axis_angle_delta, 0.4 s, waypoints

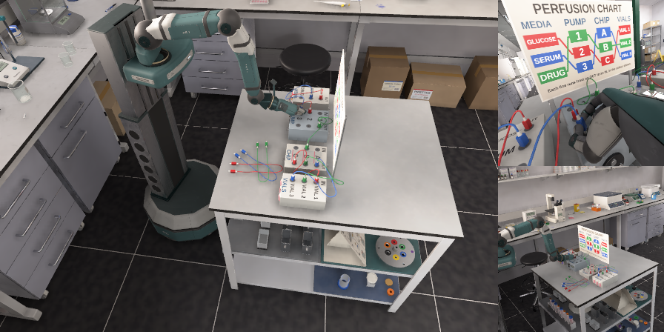R 670 208 83, 47 69 -56, 86 -50 10, 0, tips 19 35 105, 19 56 108, 6 45 63. Base. Camera 1009 -1029 1173, -30 58 -76, 91 41 -5

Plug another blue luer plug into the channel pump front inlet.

position: -0.6 -0.5 -0.6; rotation: 0.14 0.67 -0.73 0.3; gripper: 0.0; thumb: 0.1 1.4 -0.6; index: 0.3 -1.6 -1.2; middle: 0.0 0.0 0.0
